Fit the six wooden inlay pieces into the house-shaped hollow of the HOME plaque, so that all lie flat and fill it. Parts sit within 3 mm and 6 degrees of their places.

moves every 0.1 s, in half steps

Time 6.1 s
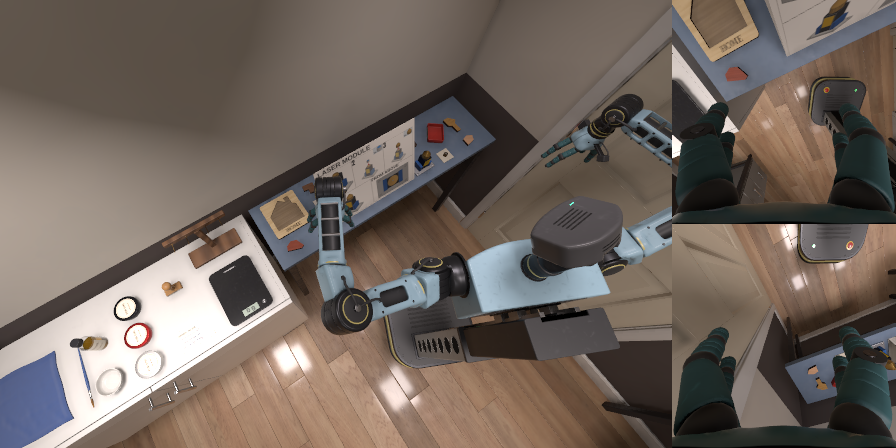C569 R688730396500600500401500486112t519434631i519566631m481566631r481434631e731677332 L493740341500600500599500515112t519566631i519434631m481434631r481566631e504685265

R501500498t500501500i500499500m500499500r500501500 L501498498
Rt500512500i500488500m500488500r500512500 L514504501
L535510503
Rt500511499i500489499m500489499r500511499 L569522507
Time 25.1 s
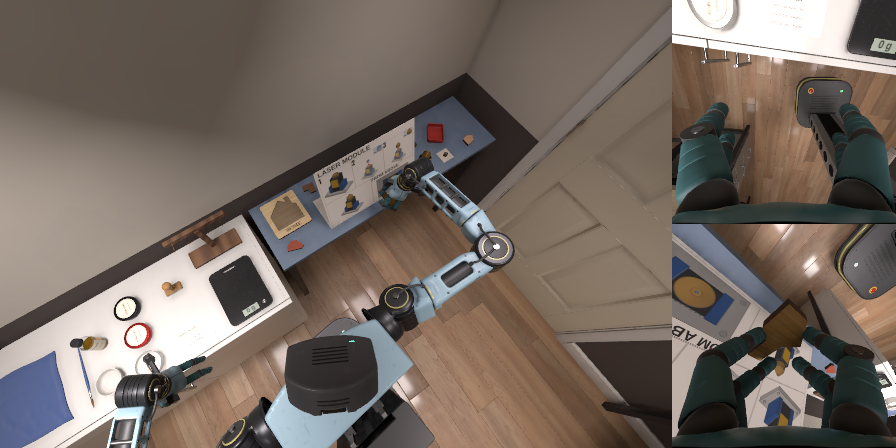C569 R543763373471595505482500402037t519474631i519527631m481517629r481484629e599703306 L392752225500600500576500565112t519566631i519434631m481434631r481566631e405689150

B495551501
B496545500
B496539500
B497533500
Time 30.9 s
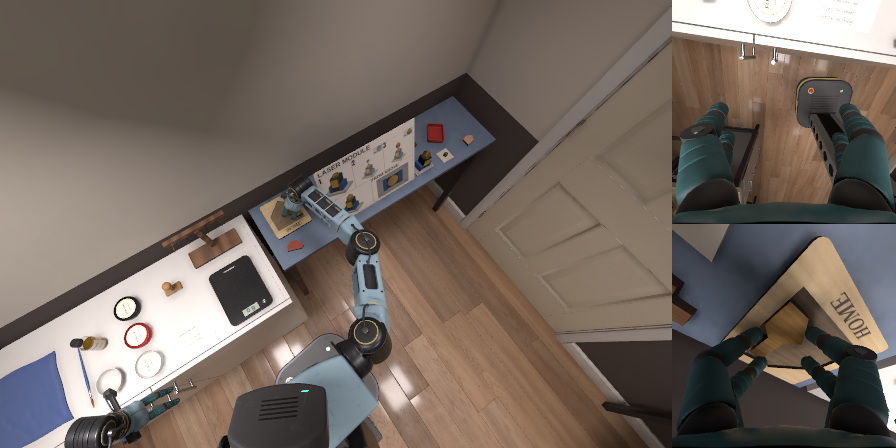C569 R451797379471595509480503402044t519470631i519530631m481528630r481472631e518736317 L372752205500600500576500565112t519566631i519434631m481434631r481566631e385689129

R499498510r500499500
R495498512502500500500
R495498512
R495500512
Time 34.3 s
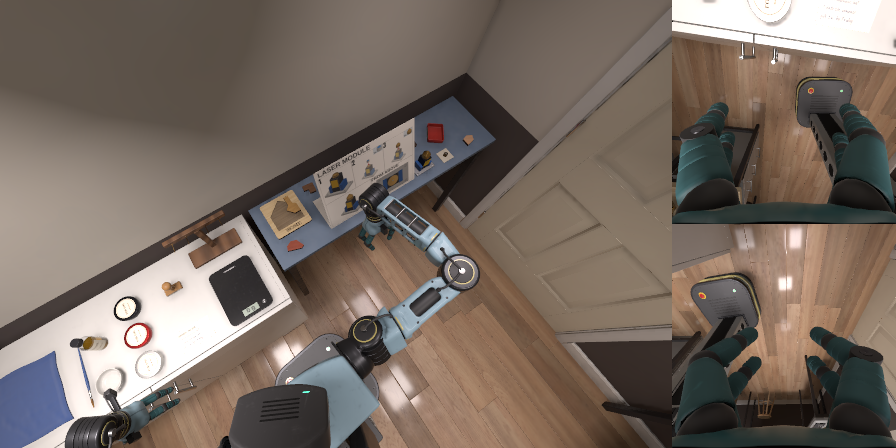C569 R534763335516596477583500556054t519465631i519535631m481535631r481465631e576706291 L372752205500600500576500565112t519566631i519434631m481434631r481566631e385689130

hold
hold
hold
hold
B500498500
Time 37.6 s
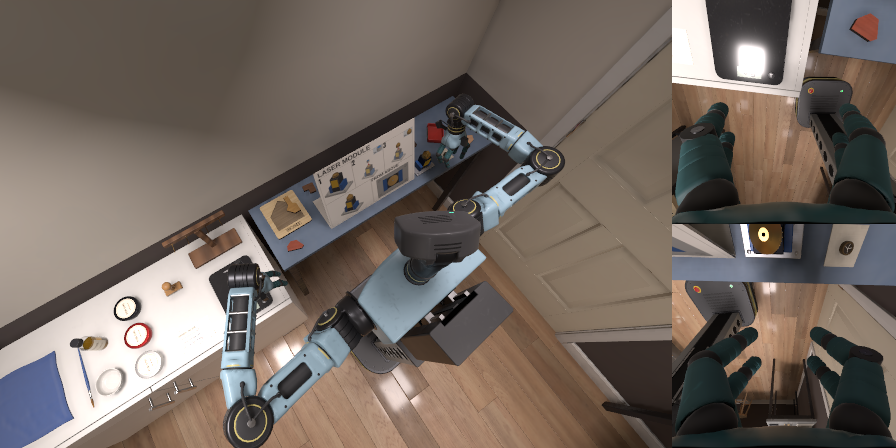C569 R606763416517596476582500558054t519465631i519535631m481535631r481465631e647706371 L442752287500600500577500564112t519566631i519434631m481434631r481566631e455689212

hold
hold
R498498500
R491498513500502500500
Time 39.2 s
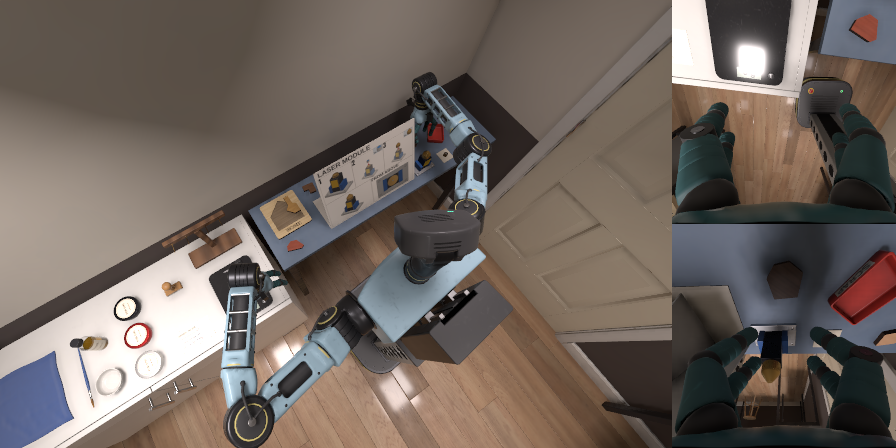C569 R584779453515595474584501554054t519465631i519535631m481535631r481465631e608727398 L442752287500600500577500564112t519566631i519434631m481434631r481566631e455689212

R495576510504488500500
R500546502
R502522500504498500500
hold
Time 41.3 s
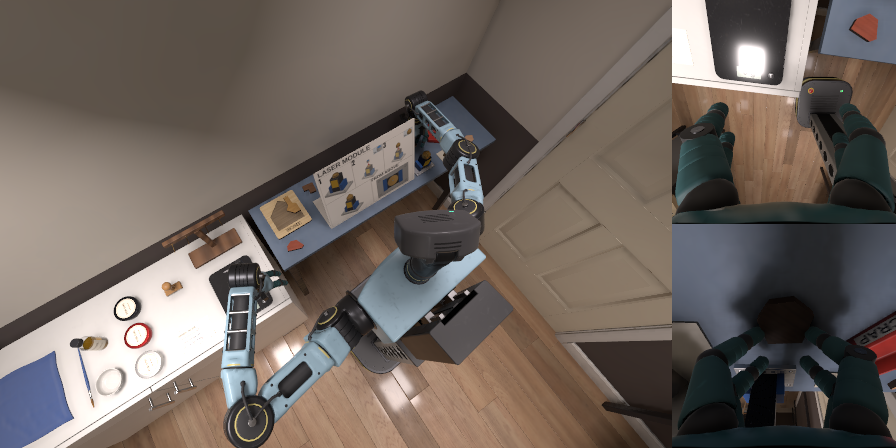C569 R583799455517596477581500558042t519472632i519530632m481526631r481474631e603734398 L442752287500600500577500564112t519566631i519434631m481434631r481566631e455689212

Rt500503499i500492498m500496499r500504499
Rt500507499i500491499m500493499r500507499
Ri500492499m500495499
hold
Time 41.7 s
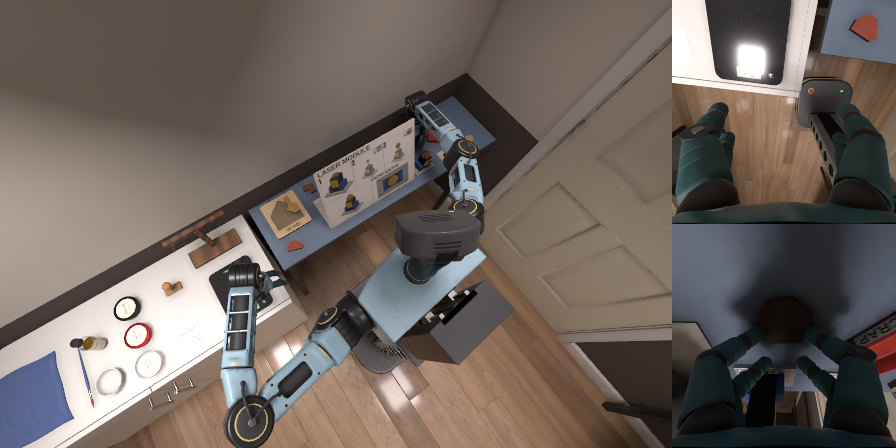C569 R583799455517596477581500558041t519472631i519529631m481522630r481479630e603734398 L442752287500600500577500564112t519566631i519434631m481434631r481566631e455689212

Ri500491498
hold
R500496498
R500480498
R504456498500504500500
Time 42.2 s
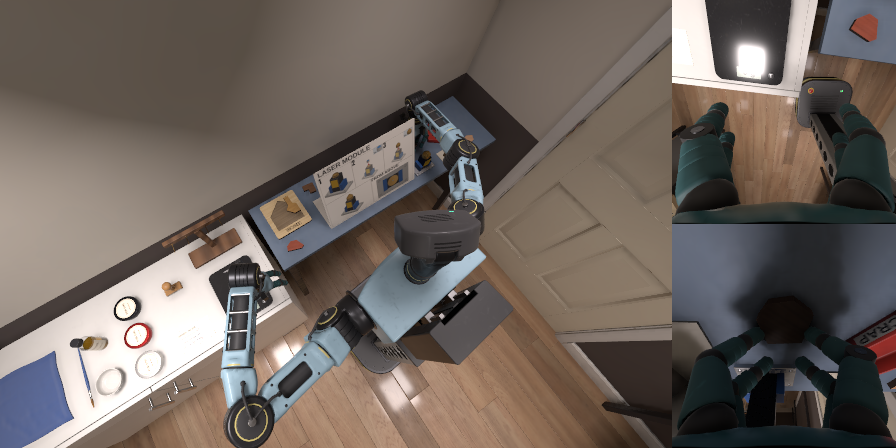C569 R583799455517596477581500558041t519472631i519529631m481521630r481480630e603734398 L442752287500600500577500564112t519566631i519434631m481434631r481566631e455689212

R515422495500526500500
R529394493500552500500
R542378484500584500500
R547376473500606502500
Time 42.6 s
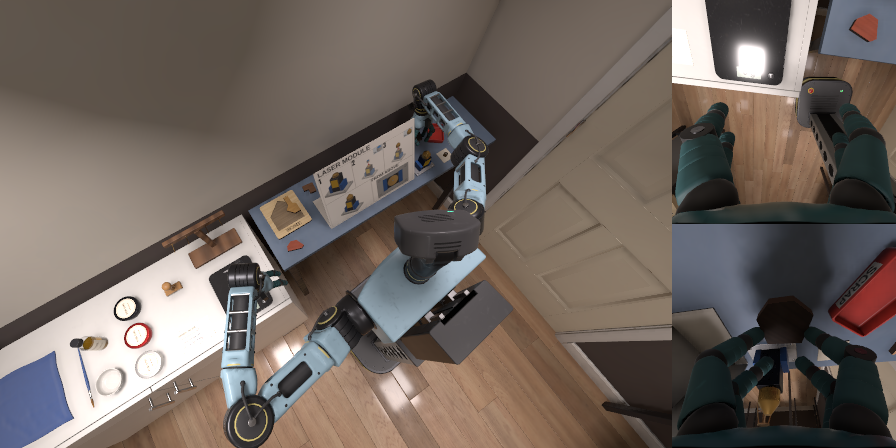C569 R585786454513596475590500544041t519472631i519529631m481521630r481480630e609729397 L442752287500600500577500564112t519566631i519434631m481434631r481566631e455689212

R543388454498620502500
R534402437498626500500
R522422422498628500500
R509438408498628502500
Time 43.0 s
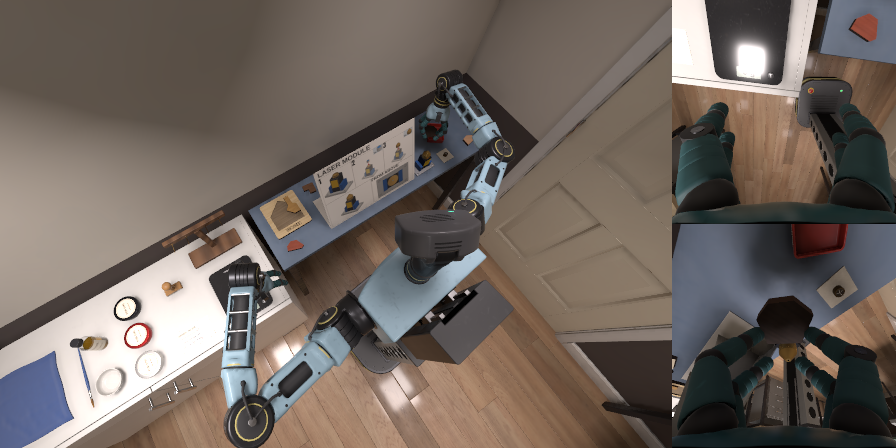C569 R591769447494596474598500479041t519472631i519529631m481520630r481480630e628722390 L443751287500600500577500564112t519566631i519434631m481434631r481566631e455689212

R494454399496628502500
R483468390496628504500e597390397
R471480385496628504500e577394391
R461492384495628506500
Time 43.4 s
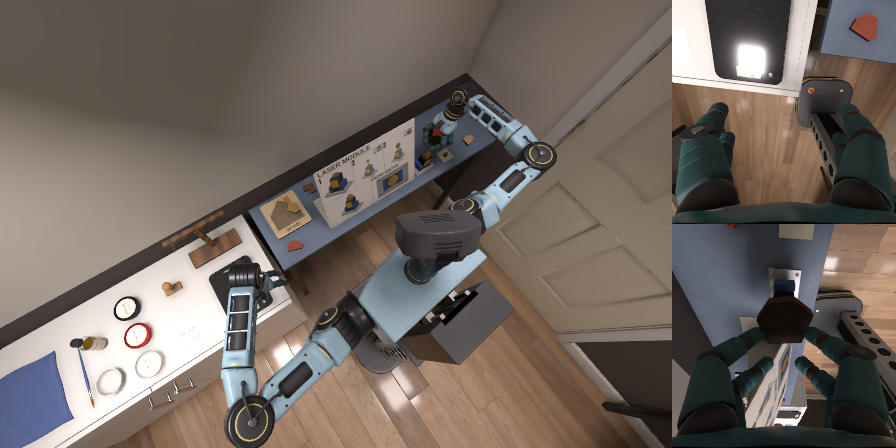C569 R589761430477597487552501415041t519472631i519529631m481520630r481480630e645705374 L443751287500600500577500564112t519566631i519434631m481434631r481566631e455689212

R447502386495626506500
R436508395497620506500
R436512413498598504500
R446510436498574504500
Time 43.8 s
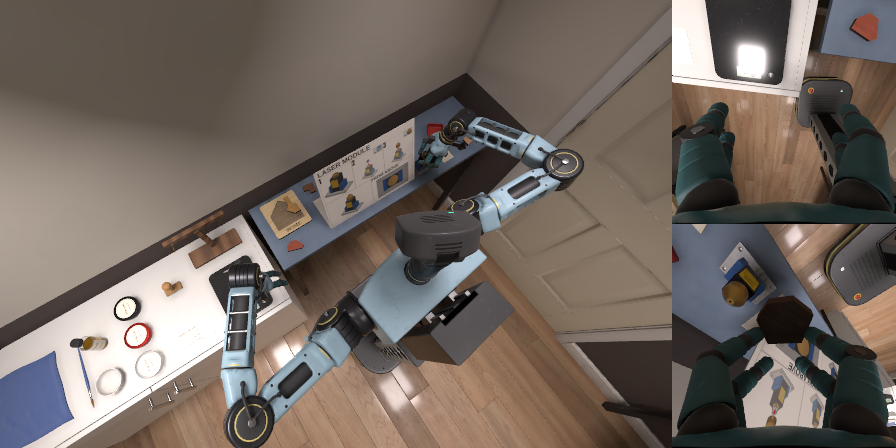C569 R581762415473596503493501400041t519472631i519529631m481520630r481480630e650693360 L443752287500600500577500564112t519566631i519434631m481434631r481566631e454689212

R466508462498544504500
R482504482
hold
hold
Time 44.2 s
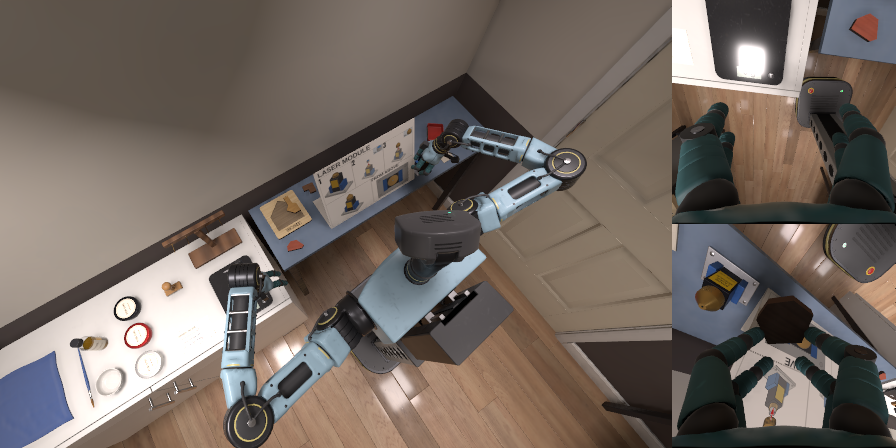C569 R575763409473596510468501405041t519472631i519529631m481520630r481480630e650691360 L442752287500600500577500564112t519566631i519434631m481434631r481566631e455689212

hold
hold
B500502500
B499510500
B498520500
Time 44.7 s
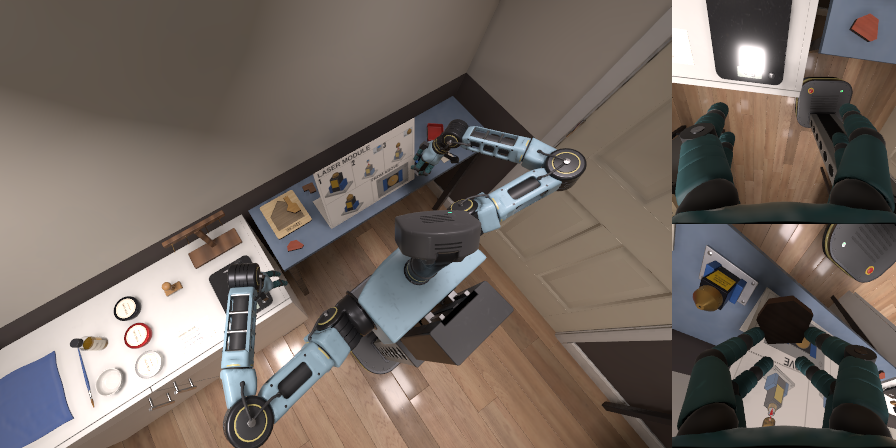C569 R575764408472596509468500405041t519472631i519529631m481520630r481480630e649691359 L442751287500600500577500564112t519566631i519434631m481434631r481566631e454689211

B497531500
B496541500
B495550500
B495557500
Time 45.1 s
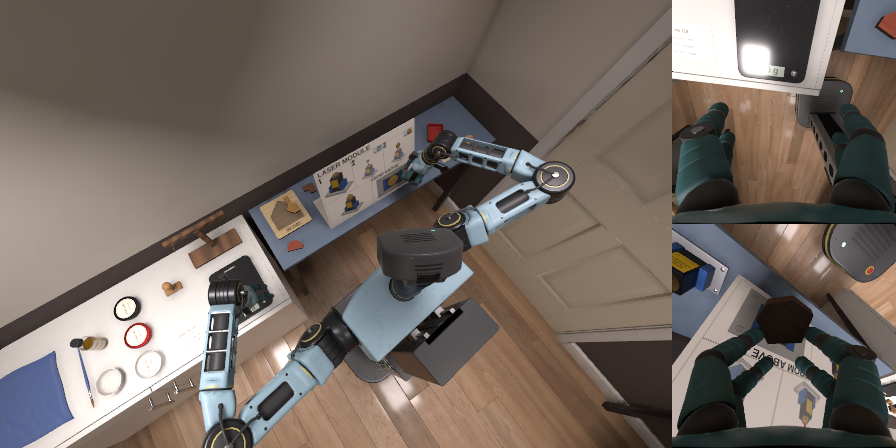C569 R563763397473596509468500405041t519472631i519529631m481520630r481480630e637691347 L430751275500600500577500564112t519566631i519434631m481434631r481566631e442689199

B495562500
B494566499
B494567499
B494567500
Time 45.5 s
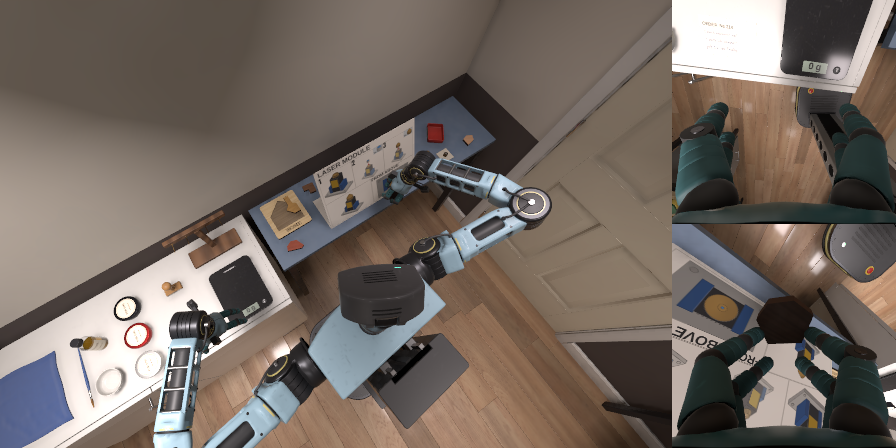C569 R544763377473596509468500405041t519472631i519529631m481520630r481480630e618691328 L411752256500600500577500564112t519566631i519434631m481434631r481566631e423689181

B494565500
B494561500
B495555500
B495548500
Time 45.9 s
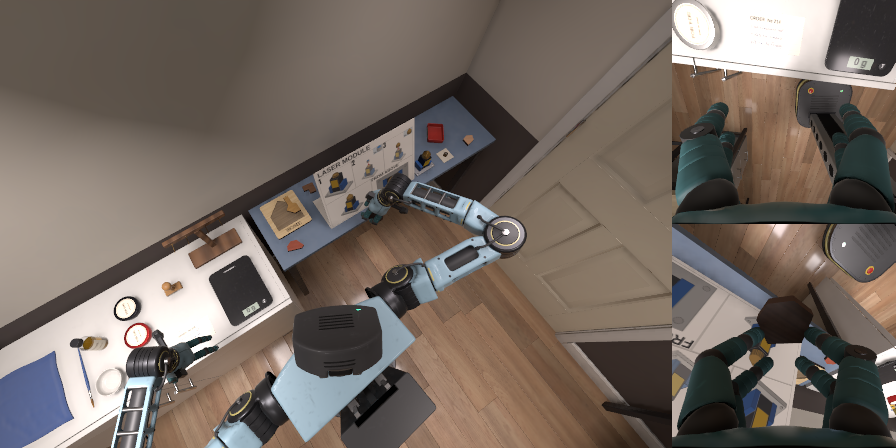C569 R525763359473596510468500405041t519472631i519529631m481520630r481480630e600691310 L392752237500600500577500564112t519566631i519434631m481434631r481566631e405689162

B496539500
B497529500
B499519500
hold
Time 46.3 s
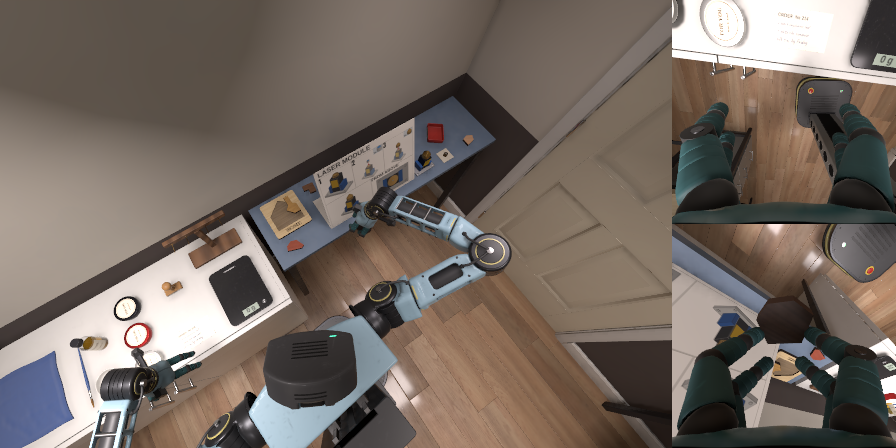C569 R517763350473596510468500405041t519472631i519529631m481520630r481480630e591691300 L384752228500600500577500564112t519566631i519434631m481434631r481566631e395689153

hold
hold
hold
hold
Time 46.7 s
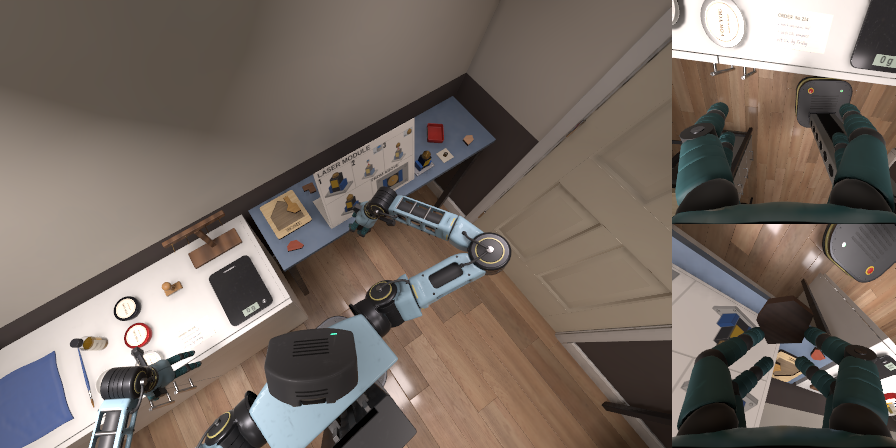C569 R517764350473596509468500405041t519472631i519529631m481520630r481480630e590691300 L384751228500600500577500564112t519566631i519434631m481434631r481566631e395689153

hold
hold
hold
hold
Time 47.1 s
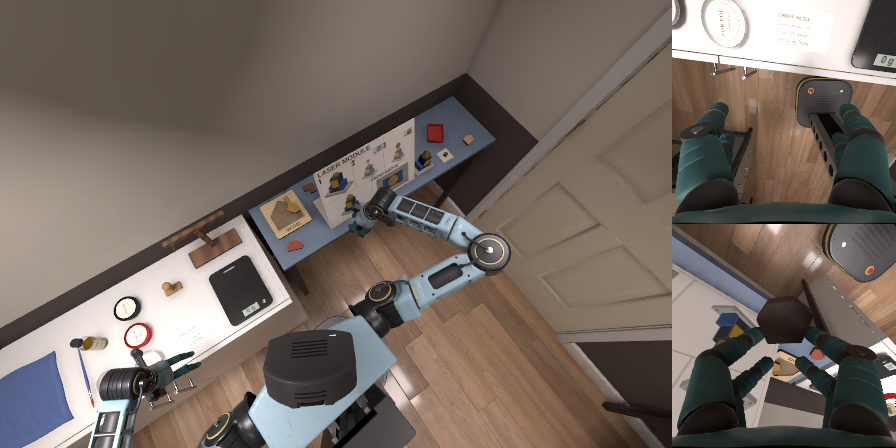C569 R516763350473596509468500405041t519472631i519529631m481520630r481480630e590691300 L383752228500600500577500564112t519566631i519434631m481434631r481566631e395689153

R480502500
R454506500500502500500
R415514502
R385520507500504500500
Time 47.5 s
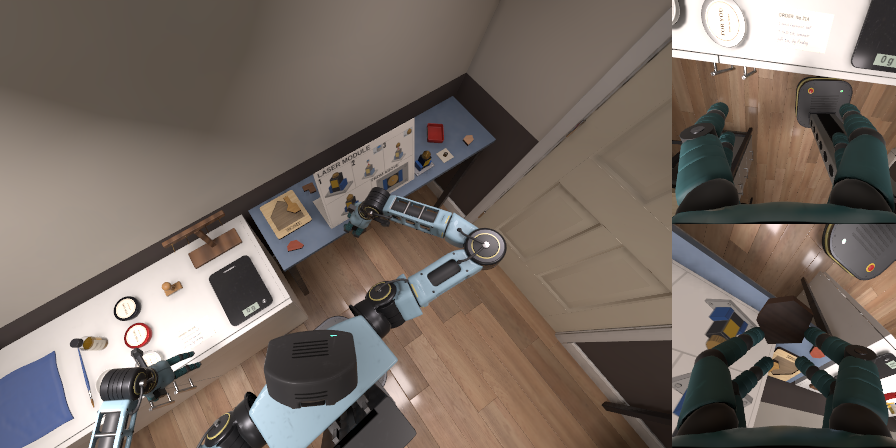C569 R510764350473596509468500405041t519472631i519529631m481520630r481480630e589694306 L383751228500600500577500564112t519566631i519434631m481434631r481566631e395689153

R362526511500506502500
R352526514502506502500
R347528521502506502500e373688604
R349528527502506502500
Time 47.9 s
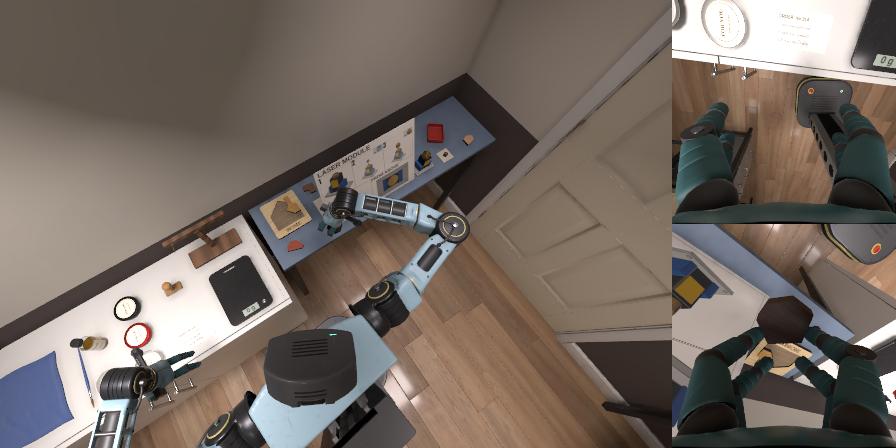C569 R490768352473596509466500406041t519472631i519529631m481520630r481480630e575721326 L383751228500600500577500564112t519566631i519434631m481434631r481566631e395689153

R349528540
R354530550
R361532565
R370536576504498500500
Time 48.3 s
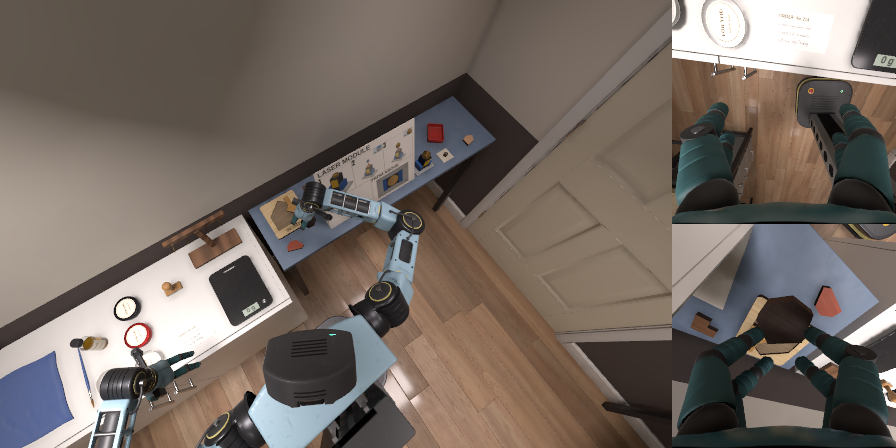C569 R466773359473596509464499407041t519472631i519529631m481520630r481480630e550739335 L383752228500600500577500564112t519566631i519434631m481434631r481566631e395689153

R377540586504496500500
R385544591504494500500
R393554590504494500500
R406562581504494502500
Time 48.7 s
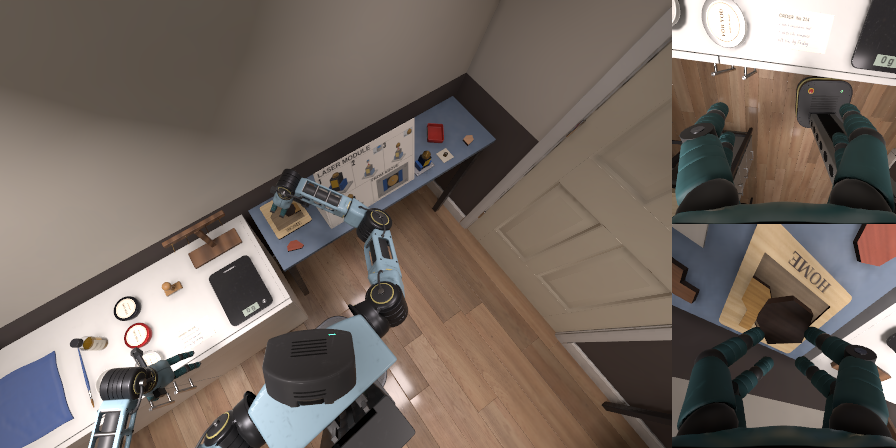C569 R443782375473596508466498406041t519472631i519529631m481520630r481480630e525741337 L383752228500600500577500564112t519566631i519434631m481434631r481566631e395689153

R434564558
R464560535506498503500
R488540517
hold
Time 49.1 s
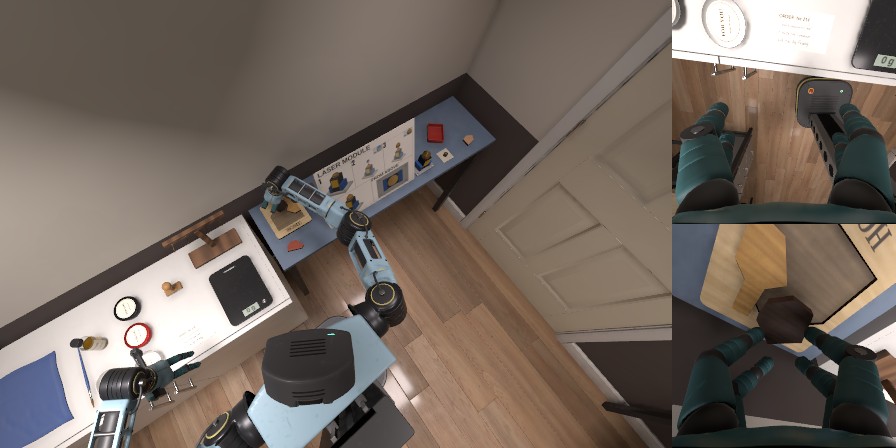C569 R434792383473596508468499405041t519472631i519529631m481520630r481480630e512740334 L383752228500600500577500564112t519566631i519434631m481434631r481566631e396689153

R504506502504500500500
R502500500
hold
hold
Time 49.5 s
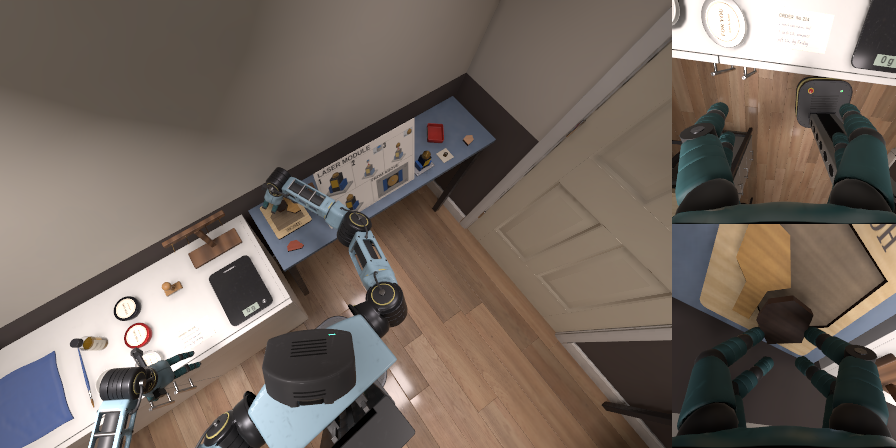C569 R434793383473596509468500405041t519472631i519529631m481520630r481480630e512740334 L383752228500600500577500564112t519566631i519434631m481434631r481566631e396689153

R504502500500500498500
R504508500
R504516500500500496500
R502520498
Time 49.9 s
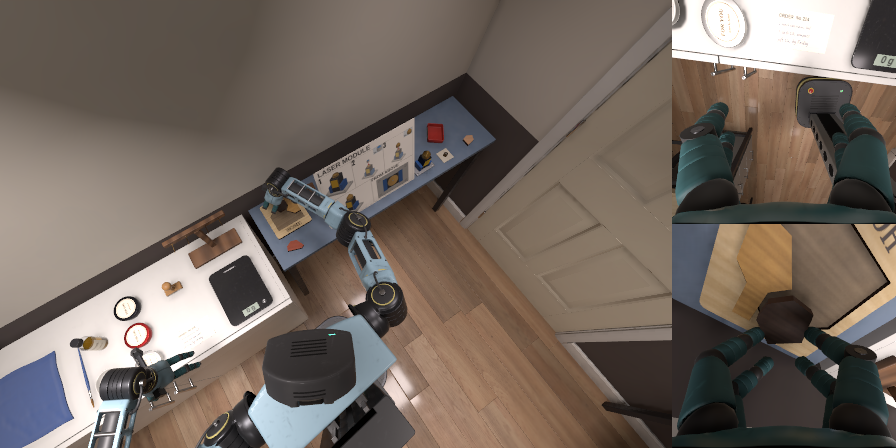C569 R434794384474596509468501405041t519472631i519529631m481520630r481480630e511740334 L383752228500600500577500564112t519566631i519434631m481434631r481566631e396689153

R502516498
R502512498
hold
hold
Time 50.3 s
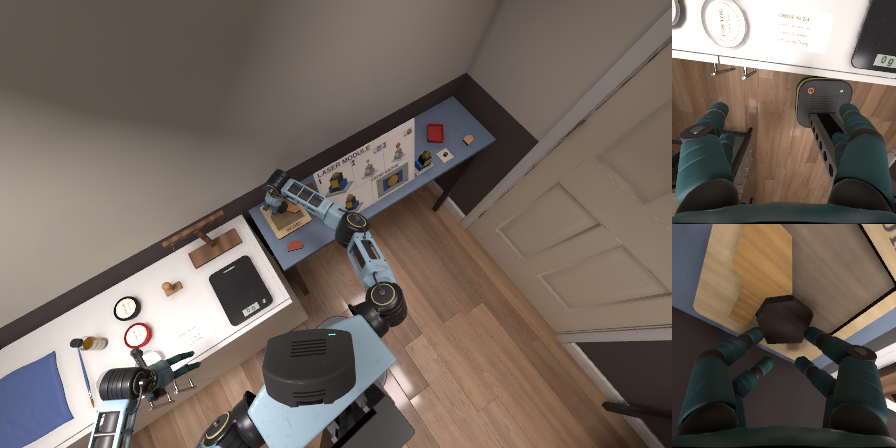C569 R434797383475596509468501405041t519472631i519529631m481520630r481480630e511741334 L383752228500600500577500564112t519566631i519434631m481434631r481566631e396689153

hold
hold
Rt500503499i500495499
Rt500499500i500499500
Rt500498500i500502500m500502500r500498500
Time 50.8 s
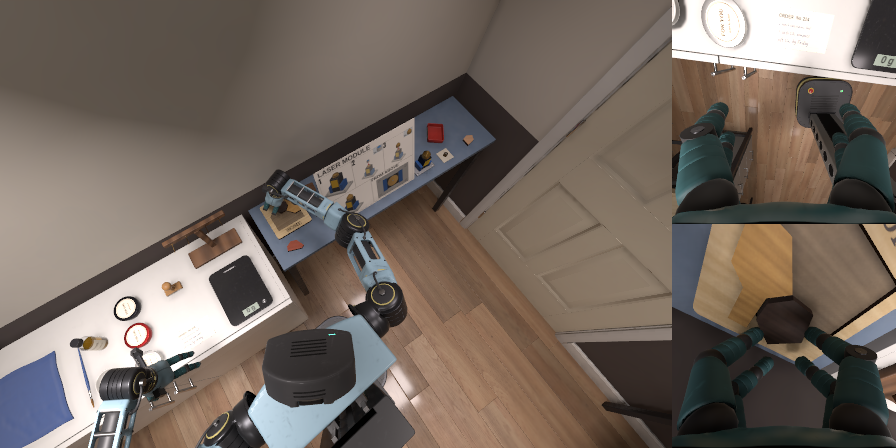C569 R434797383475596510468501405043t519471631i519529631m481520630r481480630e511741333 L383752228500600500577500564112t519566631i519434631m481434631r481566631e396689153

Rt500496500i500504500m500505500r500495500
Ri500504500
Rt500499500i500501500m500507501r500492501
Rm500506501r500493501
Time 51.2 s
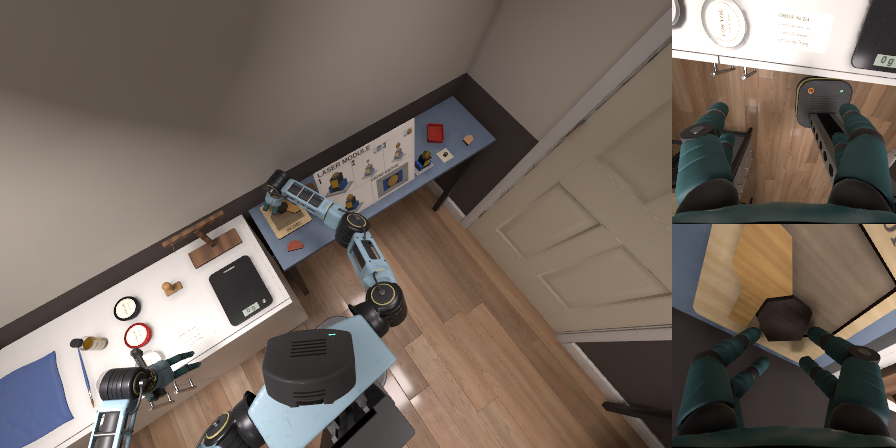C569 R434797383475596510468501405048t519468631i519532631m481527630r481473630e511741333 L383752228500600500577500564112t519566631i519434631m481434631r481566631e396689153

Rm500506501
hold
Rr500498500
R504488500
R504468500
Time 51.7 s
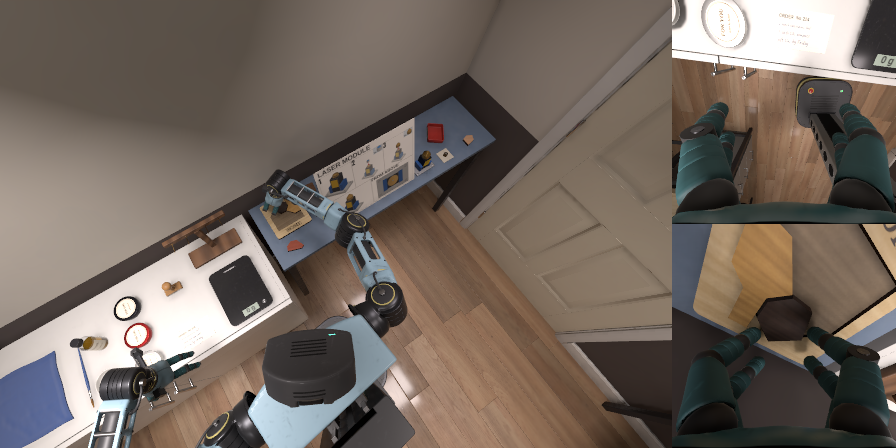C569 R435797383475596510468501405047t519469631i519532631m481531631r481469631e511741334 L383752228500600500577500564112t519566631i519434631m481434631r481566631e396689153

R515446489498508500500
R537426469498522498500
R566420444496536496500
R594422425496550496500
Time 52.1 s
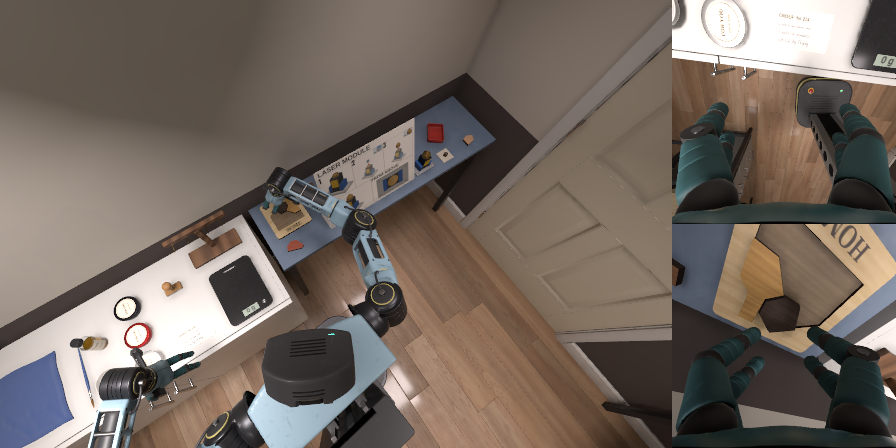C569 R439786380476597512459501409047t519469631i519532631m481531631r481469631e519740336 L383752228500600500577500564112t519566631i519434631m481434631r481566631e396689153

R611432410494558495500
R622440405494564495500
R628446408492564495500
R631452412493566493500
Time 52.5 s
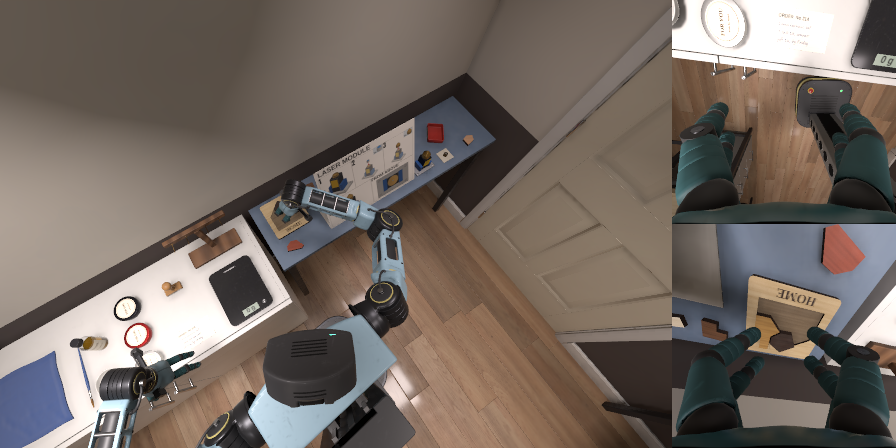C569 R458775365483597517431500428047t519469631i519532631m481531631r481469631e539741337 L383752228500600500577500564112t519566631i519434631m481434631r481566631e395689153

R638456427493564493500
R648460446492564495500
R655466475490562495500
R658474505490558495500
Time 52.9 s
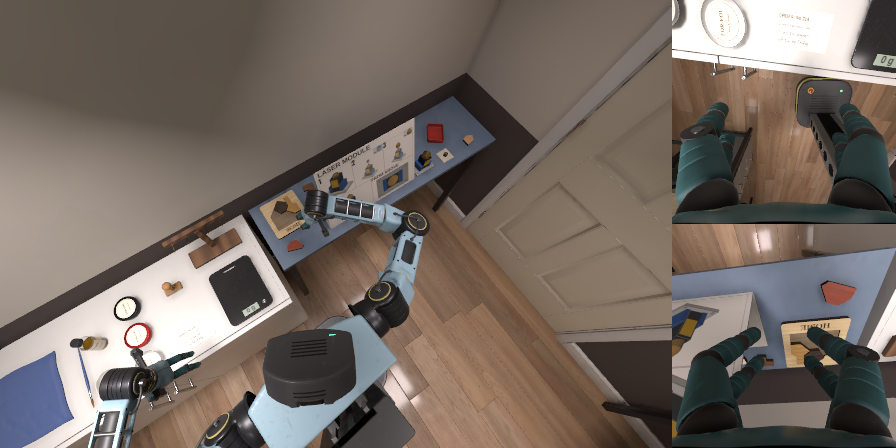C569 R481769356490598519410499457047t519469631i519532631m481531631r481469631e559735333 L383752228500600500577500564112t519566631i519434631m481434631r481566631e395689153

R656480531490554495500
R654484551490554497500
R651486563492554497500
R648488571492558497500
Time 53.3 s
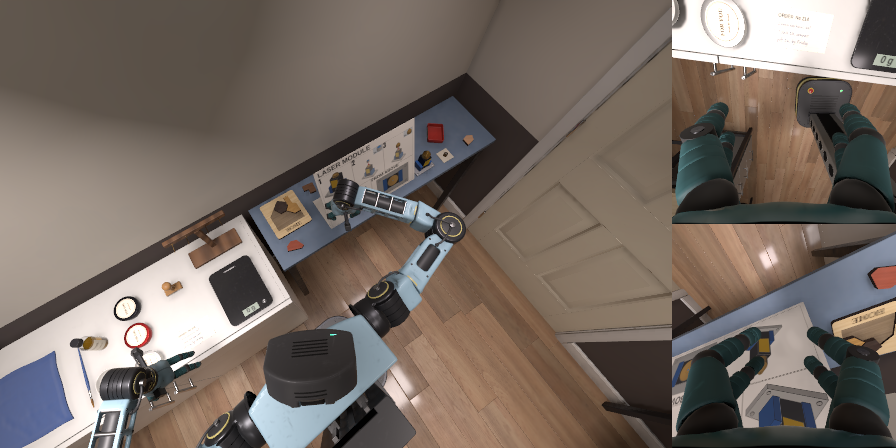C569 R506766362497599516401499487047t519469631i519532631m481531631r481469631e578717324 L383752228500600500577500564112t519566631i519434631m481434631r481566631e395689153

R645488574494558499500
R645490576494560499500
R645490576496560500500
R647492577496562500500
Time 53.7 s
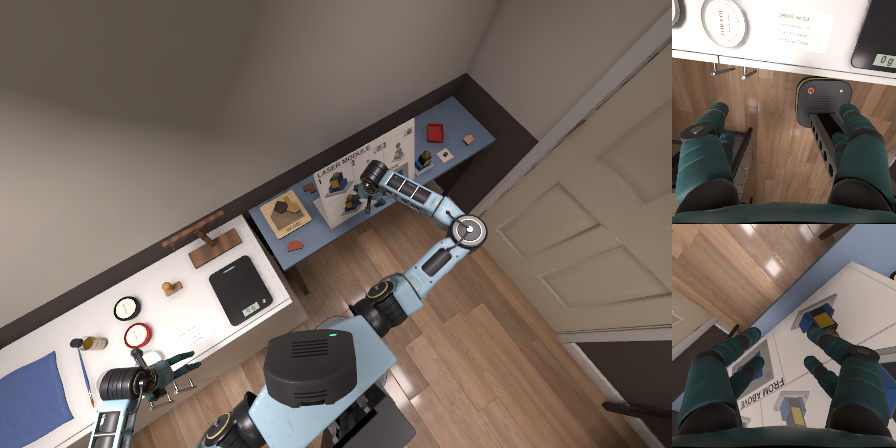C569 R527765373501599512401499516047t519469631i519532631m481531631r481469631e584701316 L383752228500600500577500564112t519566631i519434631m481434631r481566631e395689153

R643492576496564502500
R639494574494564501500
R622494564496560502500e497520512
R598498550496550502500
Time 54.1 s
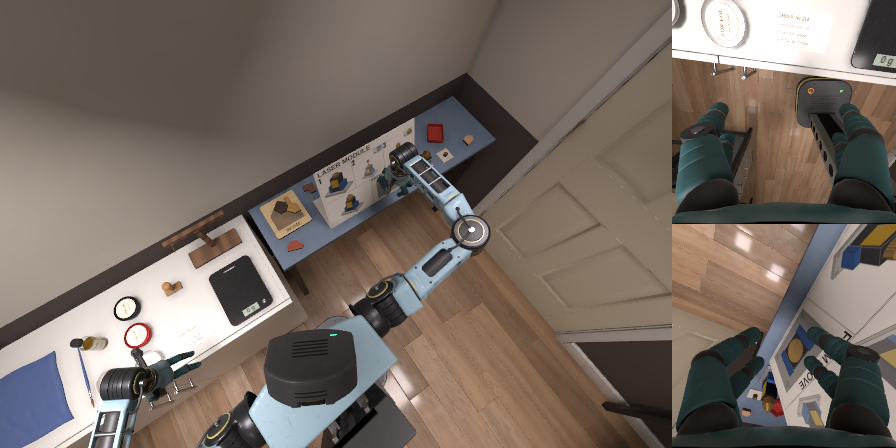C569 R553764387504600507416499554047t519469631i519532631m481531631r481469631e584700315 L383751228500600500577500564112t519566631i519434631m481434631r481566631e395689153

R565498530498536500500
R535500515
R514498503500508498500
hold
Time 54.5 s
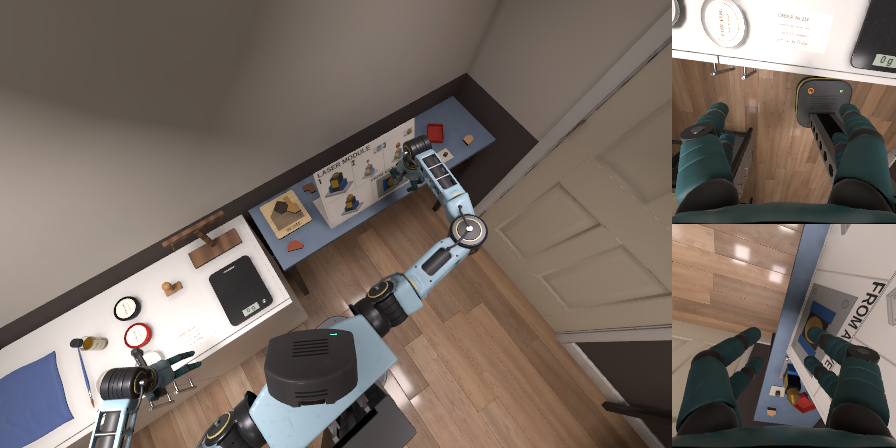C569 R561764392504600505425500566047t519469631i519532631m481531631r481469631e584703317 L383751228500600500577500564112t519566631i519434631m481434631r481566631e395689153

hold
R498500498
hold
B500495500
B501487500
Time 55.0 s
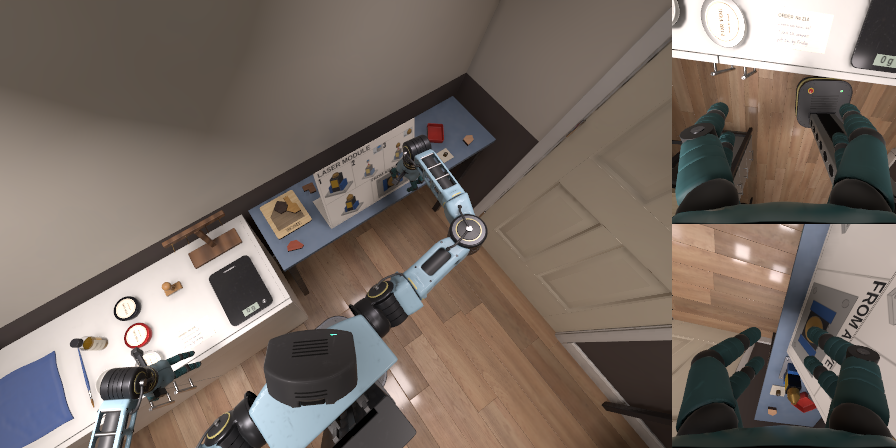C569 R561764392505600505425500566047t519469631i519532631m481531631r481469631e584703317 L383751228500600500577500564112t519566631i519434631m481434631r481566631e396689153

B502478500
B502469500
B503460500
R506502501 B503453500
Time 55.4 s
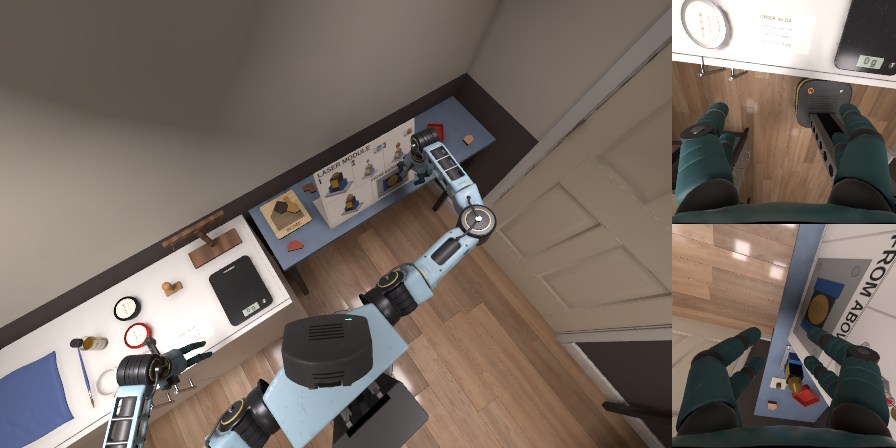C569 R570763400505600505425500566047t519469631i519532631m481531631r481469631e593703326 L392752237500600500577500564112t519566631i519434631m481434631r481566631e404689162

B504447500
B504442499
B504438499
B504435500
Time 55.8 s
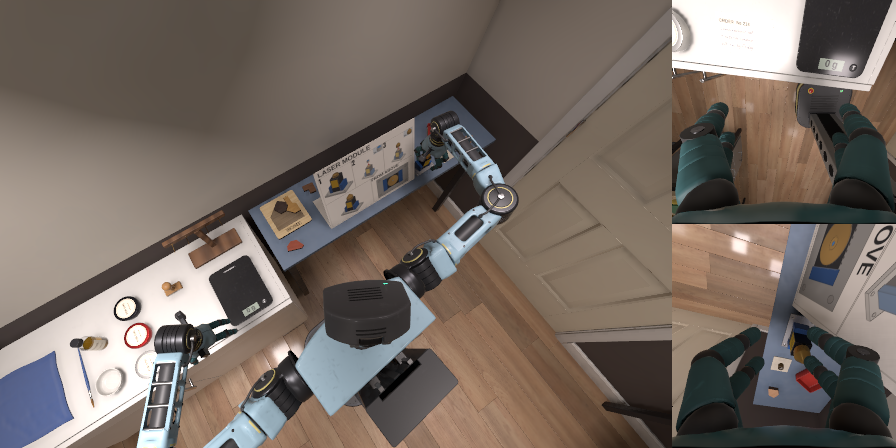C569 R585764414505600505425500567047t519469631i519532631m481531631r481469631e610703342 L407752251500600500577500564112t519566631i519434631m481434631r481566631e421689178

B505434500
B505434500
B505436500
B504439500
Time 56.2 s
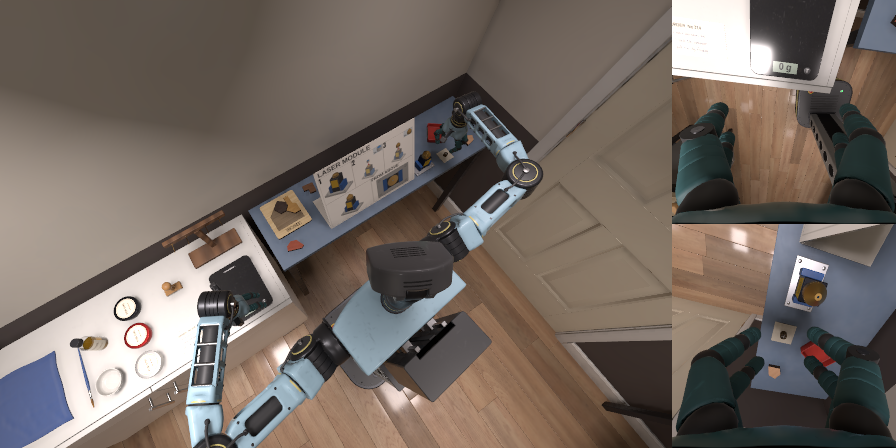C569 R608764436504600505425500567047t519469631i519532631m481531631r481469631e630703361 L430751273500600500577500564112t519566631i519434631m481434631r481566631e441689197

B504444499
B503450499
B503456500
B503464500
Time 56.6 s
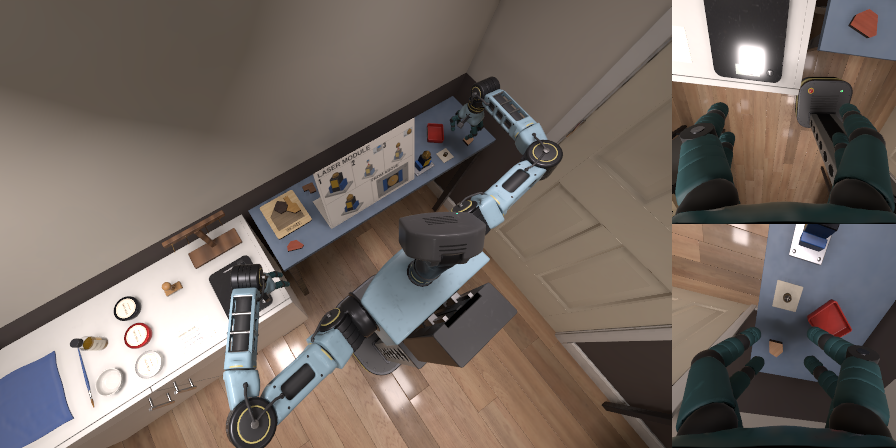C569 R624764451504600505425500567047t519469631i519532631m481531631r481469631e646702375 L445751288500600500577500564112t519566631i519434631m481434631r481566631e457689212

B502472500
B501481500
B501490500
hold
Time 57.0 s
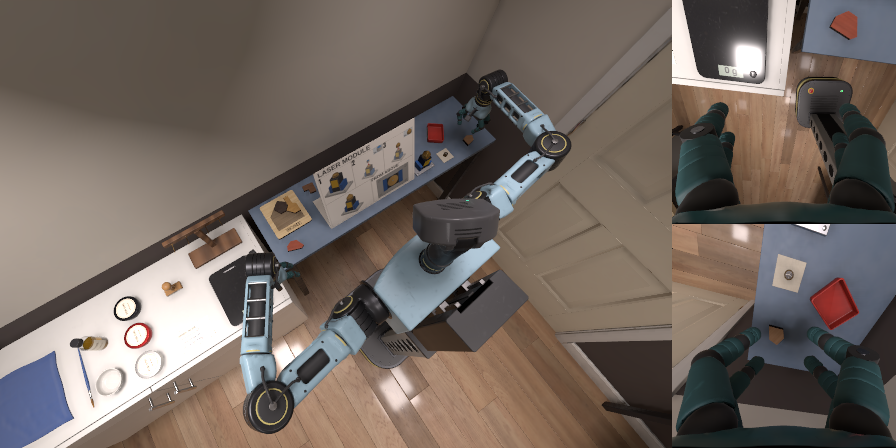C569 R630764457504600505425500567047t519469631i519532631m481531631r481469631e652702381 L452751294500600500577500564112t519566631i519434631m481434631r481566631e463689218

hold
hold
hold
hold
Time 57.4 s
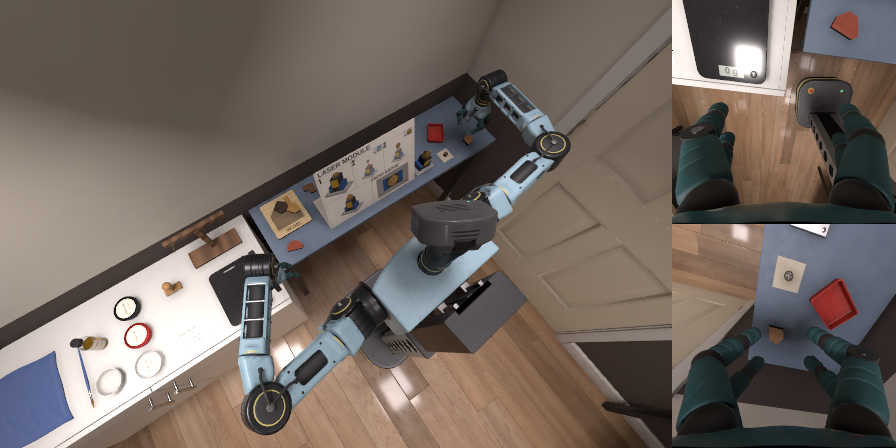C569 R629764456505600505425500567047t519469631i519532631m481531631r481469631e652703382 L451752293500600500577500564112t519566631i519434631m481434631r481566631e463689218

hold
hold
hold
R510512505
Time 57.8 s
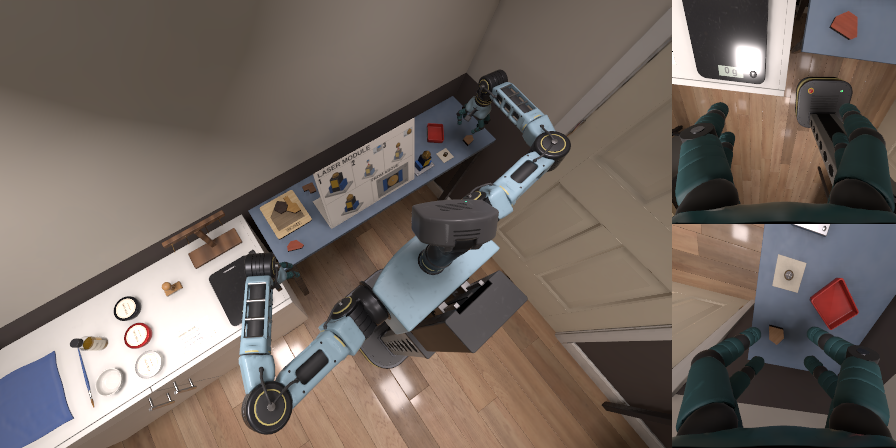C569 R630764457505600505425500567047t519469631i519532631m481531631r481469631e652703382 L451751294500600500577500564112t519566631i519434631m481434631r481566631e463689218

R523532514
R542562528
R557586538
R566600546
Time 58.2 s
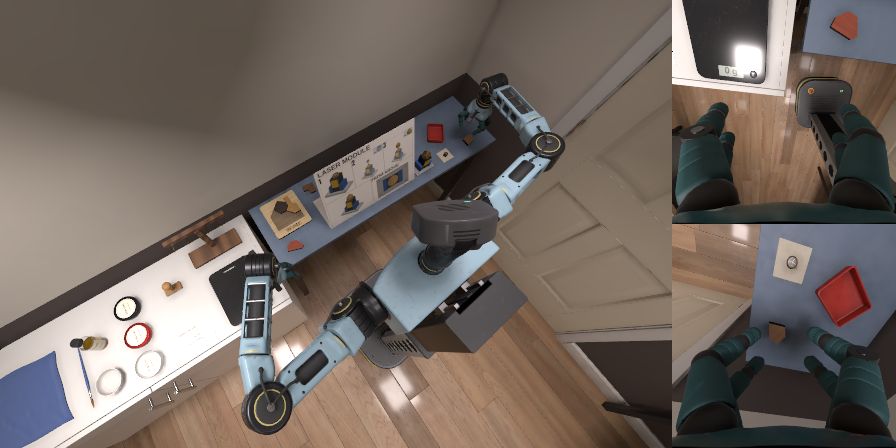C569 R635772460504600505425500567047t519469631i519532631m481531631r481469631e651707384 L451751294500600500577500564112t519566631i519434631m481434631r481566631e463689218

R570604547
R559588540
R544568528
R527540517
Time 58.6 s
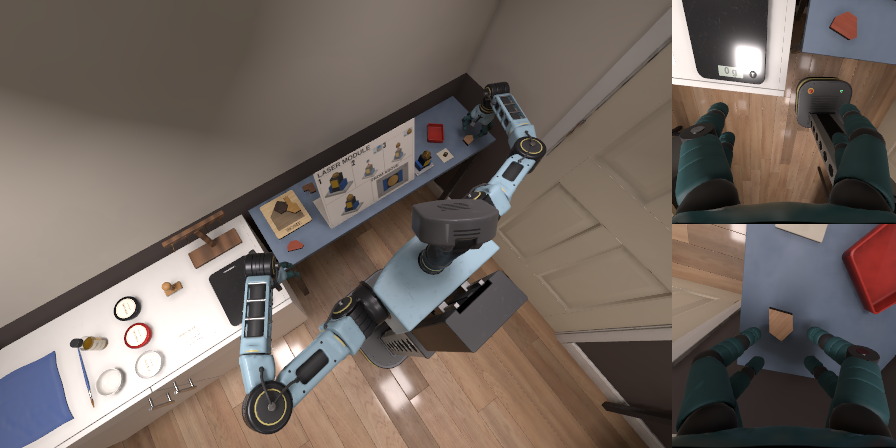C569 R644786467503600504425500567047t519469631i519532631m481531631r481469631e646720389 L451751294500600500577500564112t519566631i519434631m481434631r481566631e463689218

hold
hold
hold
hold
